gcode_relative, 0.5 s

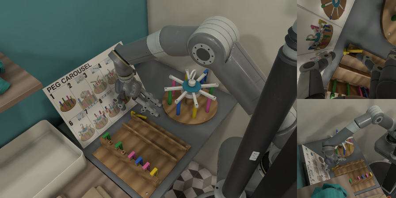R 292 567 57, -1 -5 -100, -5 -100 5, 63, tips 0 -46 176, 30 125 157, 0 40 178, -30 126 155. Base. Camera -388 292 847, 68 20 -71, 24 -97 -4

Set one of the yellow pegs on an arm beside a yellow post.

G91 G1 X0.0 Y0.0 Z0.0 A0.0 B0.0 C0.0 S32.1
M100 (thumb) 0.0 9.2 0.0
M100 (middle) 0.0 -7.2 0.1
